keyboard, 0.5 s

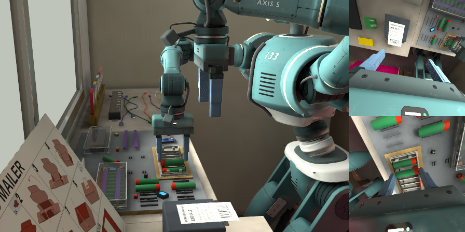R -5 428 1085, 0 100 0, -99 0 -11, 62. L 70 200 802, 0 100 0, -11 0 99, 110. Base. Camera 485, 0 27 96, 100 0 0

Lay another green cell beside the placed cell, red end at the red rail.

R> f12 x10
